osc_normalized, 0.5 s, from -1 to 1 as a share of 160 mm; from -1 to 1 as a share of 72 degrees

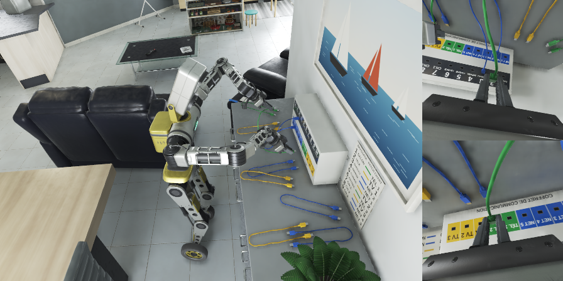R 615 38 1026, 70 12 -71, -17 98 -1, 15. L 500 229 1182, 70 13 -70, -17 98 1, 15. Base. Camera 451 -1068 2114, -18 72 -67, 98 15 -10

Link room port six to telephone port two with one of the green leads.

[0.083, 0.022, -0.115, 0.000, 0.000, 0.000, 1.00, 0.000, 0.000, 0.000, 0.000, 0.000, 0.000, 1.00, 0.000, 0.000, 0.000]
